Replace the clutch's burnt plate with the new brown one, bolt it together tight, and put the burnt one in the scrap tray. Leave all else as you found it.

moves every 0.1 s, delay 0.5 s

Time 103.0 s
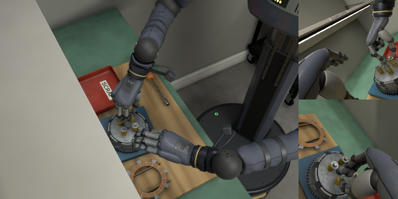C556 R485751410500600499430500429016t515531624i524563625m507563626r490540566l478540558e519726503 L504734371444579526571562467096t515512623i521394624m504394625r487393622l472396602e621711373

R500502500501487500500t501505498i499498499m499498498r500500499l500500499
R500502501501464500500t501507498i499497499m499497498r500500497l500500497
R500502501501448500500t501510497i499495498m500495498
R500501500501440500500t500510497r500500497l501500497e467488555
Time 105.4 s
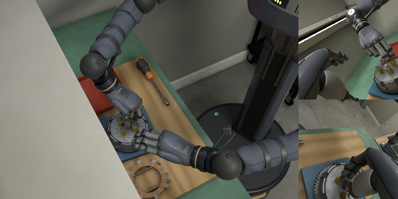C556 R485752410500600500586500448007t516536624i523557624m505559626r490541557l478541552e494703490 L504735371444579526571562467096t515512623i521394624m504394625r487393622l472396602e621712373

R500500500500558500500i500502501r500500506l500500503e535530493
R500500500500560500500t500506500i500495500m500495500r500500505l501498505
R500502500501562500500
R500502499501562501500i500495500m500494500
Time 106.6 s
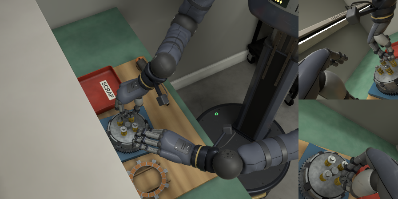C556 R485752410500600499400500494007t512535624i523556625m506557625r490540566l479539559e532732485 L504734371444579526571562467096t515512623i521394624m504394625r487393622l472396602e621712373

R500502498501439500500e466486552
R501502497500438500500t500514495i499494498m500497498r500501497l500501498
R501502498501438499500
R501502499501438499500
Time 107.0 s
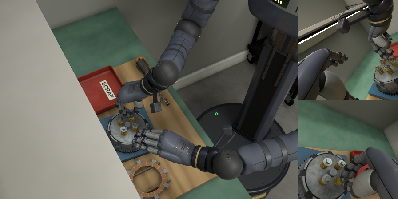C556 R485752410499600499400499504005t512537624i523555624m506557624r490540562l479540555e532732482 L504734371444578526571562467096t515512623i521394624m504394625r487393622l472396602e621712373

R500503499500440499500t499512496m500501501r499501499l500501499
R500502499499443499500e472475495
R500502499500444499500t496511496m500502502r499501499l500501499
R500503499500443499500
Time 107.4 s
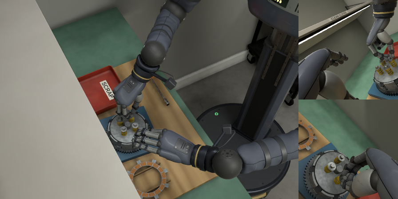C556 R485752410499600500430500428002t515537624i523557624m506552622r491540559l479540553e519726503 L504734371444579526571562467096t515512623i521394624m504394625r487393622l472396602e621712373

R500503498500441499500t493510496i498492497r500502499
R501503498500440500500
R501502499500448500500t492510496m501506503
R501502499501461499500
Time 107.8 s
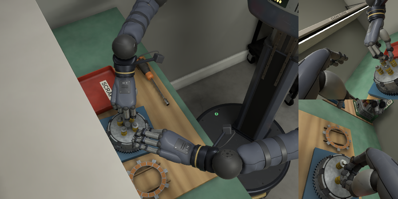C556 R485751410499600500508500400000t518539624i524557625m506551621r490541557l478541552e504714508 L504734371444579526571562467096t515512623i521394624m504394625r487393622l472396602e621711373

R501502499501477499500
R502502499
hold
hold
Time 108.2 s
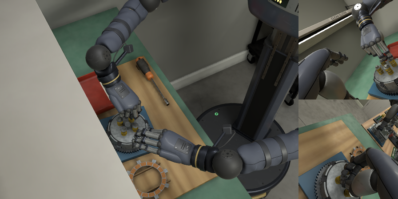C556 R485751410499600500579500438000t518540623i523558625m505548620r490543556l478542551e497706492 L504734371444579526571562467096t515512623i521394624m504394625r487393622l472396602e621711373

R500500500500500500500
Ri499490497m501507505
hold
hold
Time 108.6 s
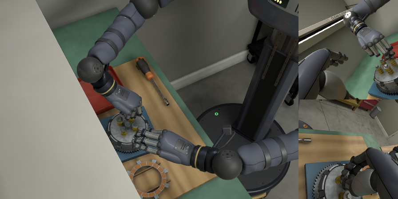C556 R485751410500600500595500470000t519541623i523558625m506548620r490543556l478542551e496703482 L504734371444579526571562467096t515512623i521394624m504394625r487393622l472396602e621711373

R500500500500500500500t492507497m500505502
hold
hold
Rm501503502
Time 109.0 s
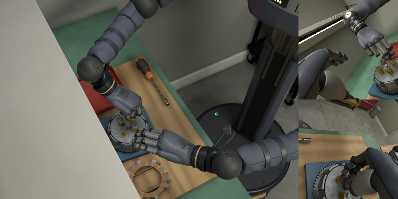C556 R484751410500600500595500469000t519542623i524559626m506549621r490543556l478542551e496703482 L504734371444579526571562467096t515512623i521394624m504394625r487393622l472396602e621711373

hold
R500500500500500500500
hold
hold
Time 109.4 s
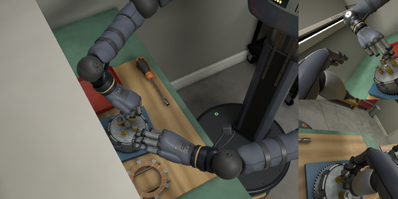C556 R484751410500600500595500469000t517542623i525558626m506550621r490543556l478542551e496703483 L504734371444579526571562467096t515512623i521394624m504394625r487393622l472396602e621711373

hold
R502502499500485500500t495504498i498493497m500502501
R503503499500473500500t499501500i500498500m500500501
R503501499501472500500t500499500i500501500m500502500
R503499499501478500500t499498500i500503500m500504501
R503495500501496500500t498497500i500505500m500506501
R502493501500516500500t497495500i500506500m500508502r500499501l500500501
R500496501499537500500t496492501m501509503r500498504l500500503
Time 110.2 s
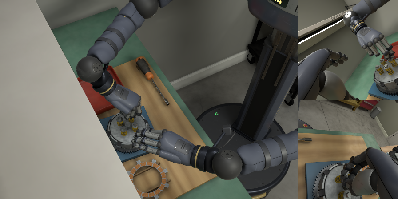C556 R484751410500600499597500476000t517542623i525558626m506550621r490543556l478542551e496702481 L504734371444579526571562467096t515512623i521394624m504394625r487393622l472396602e621711373

R499499501500551500500i499502500m501508503l500499503
R499500501500556500500i499500500r500499506l501498505
R500499500499557500500m500503501r500499505l500499503
R501499500499557500500t500499501r500499504
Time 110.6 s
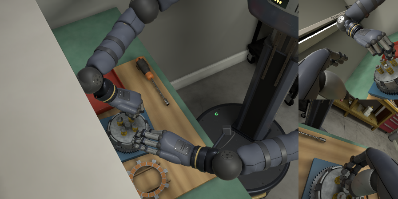C556 R485750409500600500600500502002t519539623i525560626m505552621r490543556l478542551e496699473 L504735371444579526571562467096t515512623i521394624m504394625r487393622l472396602e621711373

R501499500499556500500r500500502l500500502
R501500500499555500500t500499500m500501500r500500502
R501500500500555500500r500500502
R501500499500555500500l501500501
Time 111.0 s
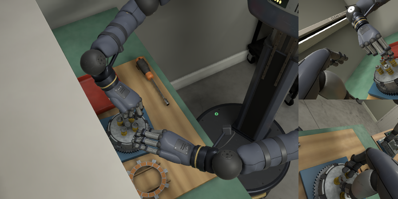C556 R485750410499600501581501441017t515531624i524564626m506562625r490541560l478540555e497706491 L504734371444579526571562467096t515512623i521394624m504394625r487393622l472396602e621711373

R500500499499555500500e529528490
R500504499499542500500
R500509500500524500500t500502500i500497500m500498500l500499501
R500509500501510500500t500505500i500494500m500496500
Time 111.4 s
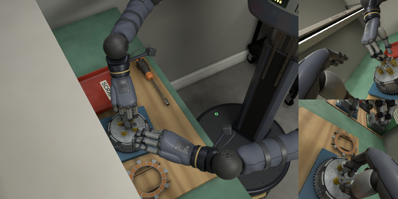C556 R485749410500600501512501401018t515530625i524564626m506563625r490540565l478540558e502712508 L504734371444579526571562467096t515512623i521394624m504394625r487393622l472396602e621711373

Ri500494500m500496500
R500501500501501500500t500505500i500494500m500496500
Rt500499500i500498500m500496501
Rt500504499i499497499m500499500
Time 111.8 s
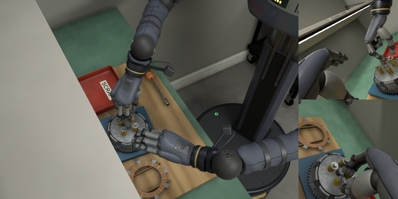C556 R485750409500600499442499418019t515530624i524564626m506564625r490540566l479540559e513721507 L504734371444579526571562467096t515512623i521394624m504394625r487393622l472396602e621712373

R500501500500501500500t500507498i499496498m500499499r500500498l501501498
R500502500500519500500t500510497i499494498m500498498r500500497
R500501500500543500500l501500497
R500501500501558500500t501509498m500497499r500500497l500500498
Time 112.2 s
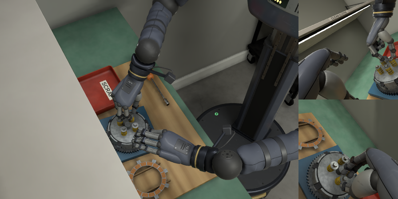C556 R485752410500600500435500424011t515533625i524559626m506559625r490540566l478539559e515723505 L504734371444579526571562467096t515512623i521394624m504394625r487393622l472396602e621711373

R500501500501561500500t502510497i499495498r500500497l500500498
R500501500501551501500t502511497m500496498r500500497l500500498
R500501500501537501500t503512497i499496499m500495498r500500497l500501498e514499464
R500501500500512500500t504513496m499494497l500501498
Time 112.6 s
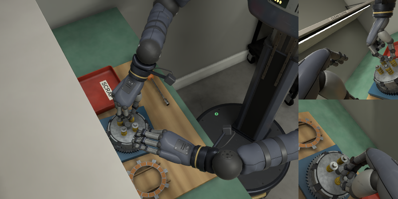C556 R485752410500600500427500431008t515534624i524557625m506558625r490540564l479540558e517725503 L504734371444579526571562467096t515512623i521394624m504394625r487393622l472396602e621712373

R499501500500487500500t504514496i499495499m499493497r500501498l500501498
R499502500500464500500
R499502500500449500500e475494549
R499502500501441500500r500501498l500501498
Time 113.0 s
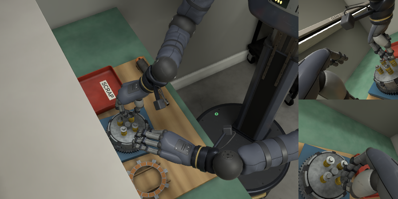C556 R485752410500600500400500504006t513536624i524554625m506558625r490540561l479540555e530730483 L504734371444578526571562467096t515512623i521394624m504394625r487393622l472396602e621712373

R500502500501438500500t503513496
R500502500500438499500t503512496m500495497
R500502500500438499500t503510497i499496499r499501499
R500502500500441499500
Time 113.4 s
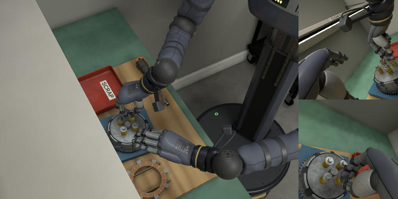C556 R485752410500600500400500493005t513536624i524554625m506558625r490541559l478541553e528730486 L504734371444578526571562467096t515512623i521394624m504394625r487393622l472396602e621711373

R500502500499444499500t502509497i499497499m500495498r500502499
R501502500499445499500e469468492
R500503500499445500500m500496498e472470480
R499503501500444500500m500496498
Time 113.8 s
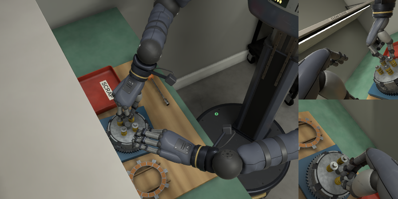C556 R485752410500600501441500419005t514536624i524554625m506558625r490541557l478542551e514722506 L504734371444579526571562467096t515512623i521394624m504394625r487393622l472396602e621711373

R500502501500442499500t502510497i499496498m500495497
R500502500500444499500t502511497i498495498m500494497
R500502500500455499500t503512496m500493497
R500502501500470500500t503513496i498494498
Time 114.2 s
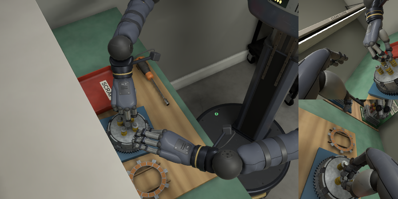C556 R485752409500600501520501402005t513536624i524554625m506558625r490543556l478542551e499708508 L504734371444579526571562467096t515512623i521394624m504394625r487393622l472396602e621712373

R500502501500485500500t502513496
hold
Rt502512496
hold
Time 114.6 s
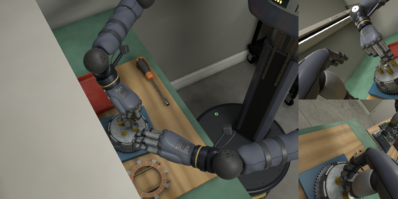C556 R485752409500600500585500447005t514536624i524555625m506558625r490543556l478542551e494702491 L504734371444579526571562467096t515512623i521394624m504394625r487393622l472396602e621711373

R500502501500496500500t501507498i499496499m500496498
R500501500500485500500t500501500i500499500m500499500
R500500500500476500500t500499500i500501500m500501500
R500499500500474500500t500498500i500503500m500503500
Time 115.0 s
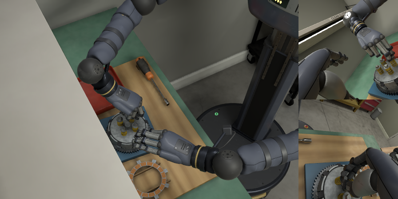C556 R485751409500600500596500472005t514537624i524555625m506558625r490543556l478542551e494699483 L504734371444579526571562467096t515512623i521394624m504394625r487393622l472396602e621711373

R499496500500483500500t500496500i500505500m500504500
R498494499500504500500t501494500i500508500m500506500r500499501l500499501
R497494499500526501500t501496500m500503500r500499502
R495497499500544500500r500498506l501498505
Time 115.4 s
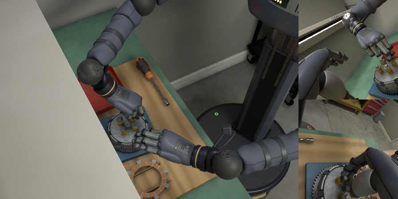C556 R485751410500600500598500480005t514536624i524555626m506558626r490543556l478542551e494699480 L504734371444579526571562467096t515512623i521394624m504394625r487393622l472396602e621711373

R492498499500554500500r500499504l501499504e497511549
R491499498500558500500r500498506l501498504
R492499497499559500500r500499505l501498503
R494500497499557500500l500499503
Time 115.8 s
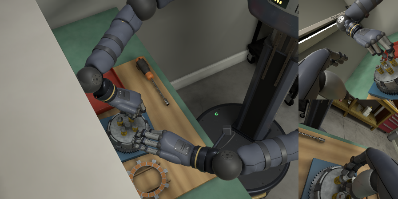C556 R485750409500600500600500500014t514532624i524560625m506563626r490543556l478541551e494696475 L504735371444578526571562467096t515512623i521394624m504394625r487393622l472396602e621711373

R495499496499555500500t501500500e516519531
R494499496499554500500e523528518
R493500497499554501500l500501501e523527508
R492500497500555501500e522524498
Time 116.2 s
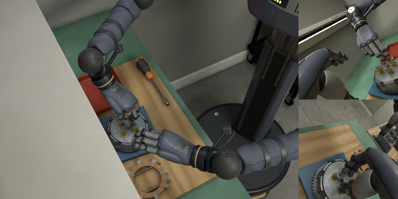C556 R482749409500600501575501434019t514530624i524564625m506564626r490541561l479539556e493701493 L504734371444579526571562467096t515512623i521394624m504394625r487393622l472396602e621712373

R493501496500552501500r500500501
R495506497500536501500
R498512499500517501500t500504500i500495500m500495500
R499510500500506500500m500494500
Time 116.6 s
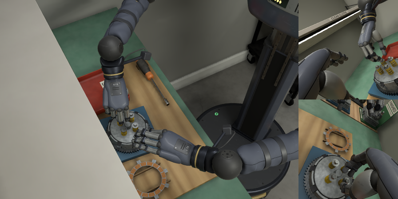C556 R479749407501600501503501400019t515530624i524564625m506564626r490540565l479538558e499708506 L504734371444579526571562467096t515512623i521394624m504394625r487393622l472396602e621712373

Rt500504500i500494500m500494500
Rt500501500i500499500m500499500
Rt500506498i499497499m500497498r500500499
Rt500507498i499497499m500497498r500500497l501500498
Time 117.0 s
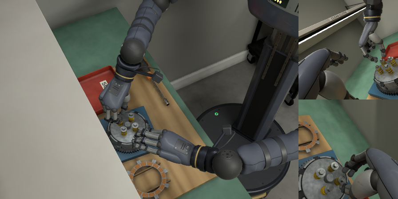C556 R476750406500600500439500421019t515530624i524564625m506564626r490540566l478539559e507717503 L504734371444579526571562467096t515512623i521394624m504394625r487393622l472396602e621711373

R500501500500496501500t500507498i499496499m500496498
R500501500500478500500t500507498r500500497l501500497
R500501500501459500500t500508498r500500497
R500501500500451500500t501508498i499496499m500496499l500500498
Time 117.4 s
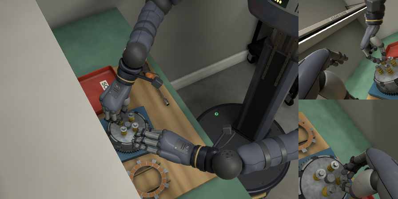C556 R476753406501600500435500424010t515533625i524559626m506558626r490540566l478539559e509719502 L504734371444579526571562467096t515512623i521394624m504394625r487393622l472396602e621711373

R500501500500450500500t501509497i499495498m500495498r499500497l500501498
R500501500500450499500t501510497m500494498l500501498
R500501500500450499500t500512496i499494498m500494497r500501497l500501498
R500501500499449500500
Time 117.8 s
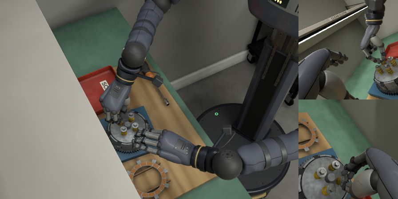C556 R476753406500600500445500416007t515535624i523557625m506558625r491540563l479539557e507717504 L504734371444578526571562467096t515512623i521394624m504394625r487393622l472396602e621711373

R500501500500446500500t500512496m500493497r500501498l500501498
R500501500500442500500t500510496m500494497
R500501500500450500500t500504499i500498499m500497499l500500499
R500501500500463500500t500499500i500501500m500501500r500500501l500499501
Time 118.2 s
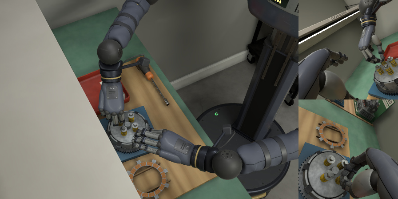C556 R476752406500600501514501401005t516536624i523556625m506558625r490540560l479540554e498707503 L504734371444579526571562467096t515512623i521394624m504394625r487393622l472396602e621711373

R500500501500488500500t500498500i500502500m500502500
R500498501500513500500t500497500i500504500m500504500
R500498501500536500500t500497500
R500499501500552500500i500503500m500503500
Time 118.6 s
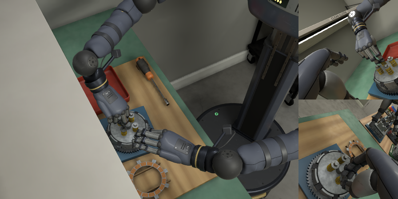C556 R476752406500600500580500440005t516537623i523556625m506558626r490541558l478541552e494701484 L504734371444579526571562467096t515512623i521394624m504394625r487393622l472396602e621711373

R500500501500559500500t499499501i500502501r500500502l500500503
R501499499500559500500t499499501i500502501r500500504e513520548
R502498498499556500500t499499500l500500503e527532530
R501499499499554501500r500501503e534536516
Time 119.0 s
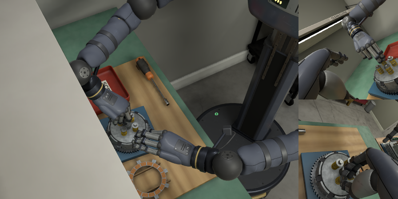C556 R476752406500600500591500458009t516535624i523558625m506560626r490541558l478540553e494698478 L504735371444578526571562467096t515512623i521394624m504394625r487393622l472396602e621711373

R499500500500555501500i500501500r500500502l501500502
R499499500500557501500r500500502e530527495
R500499500500558501500l500500502
R500500499500560501500r500499501
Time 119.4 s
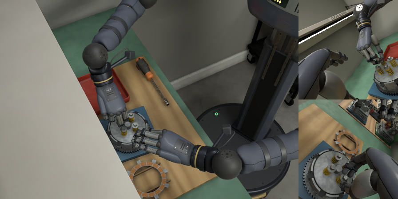C556 R476752406500600501534501406015t516532624i523562626m506562626r490541561l478540555e497707499 L504734371444579526571562467096t515512623i521394624m504394625r487393622l472396602e621712373

R500500499500561501500r500499501l500499501
R500499499501561500500r500499501
R500500499501556500500t500503501i500494500m500495500l501499501e520502448
R501501499501545501500r500500501
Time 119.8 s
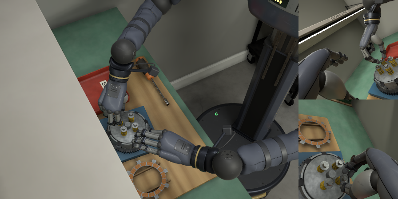C556 R476752406501600500456500410016t515531624i523563626m506563626r490541564l479540558e510720502 L504734371444579526571562467096t515512623i521394624m504394625r487393622l472396602e621711373

R501502500502525501500t500504500i500494499m500494499
R500502500501499500500i500498499m500498499
R500501500501475500500t501507498i500496499m500496499r500500499l500500499e489501524
R500501500500455500500t501508497m500497498r500500497l500500498
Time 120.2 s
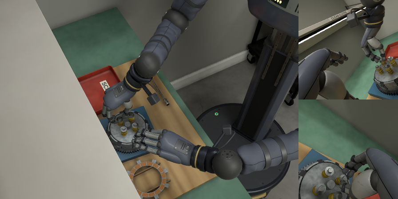C556 R476752406501600499403501477016t515531624i523563626m506563626r490540565l478539559e524728486 L504734371444579526571562467096t515512623i521394624m504394625r487393622l472396602e621711373

R500501500500443500500m500496498l500500497
R500501500500439500500t500509497i499497499m500495498r500500497
R500501500500439500500t500510497r500500497l501501497
R500501500500440500500t500511497i499496499
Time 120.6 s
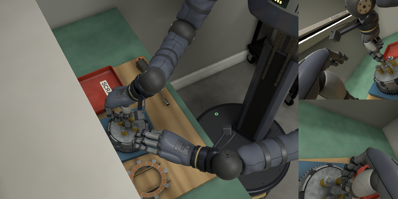C556 R476752406500600500401500514008t515534625i523557625m506558625r490540566l479539560e528728476 L504734371444579526571562467096t515512623i521394624m504394625r487393622l472396602e621711373

R500501501500442500500t500512496i499495498m500494497r500500497l501501498
R500501501500444499500t500513496m499493497l500500498
R500502500500445499500t500514496i499495498r500501497l500500498e472472493
R500502500499444499500e471468482
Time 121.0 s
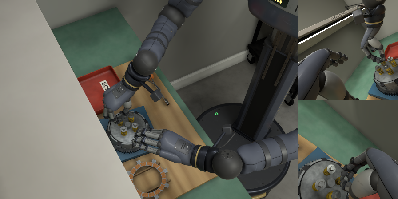C556 R476752406500600500418500443007t516535624i524555625m506558625r490540563l479539557e518726495 L504734371444578526571562467096t515512623i521394624m504394625r487393622l472396602e621711373

R499502500499443500500m500493497l500501498
R499502500500441500500t500514495r499501498
R499502500500440500500
R499501499500449499500
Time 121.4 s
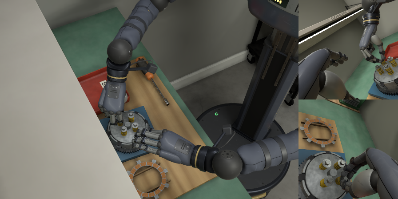C556 R476752406500600501488501401006t516536624i524555625m506558626r491540560l479540554e504714503 L504734371444579526571562467096t515512623i521394624m504394625r487393622l472396602e621711373

R500501500500462499500i498494498r500501499l500501499
R500501500500478500500
hold
hold
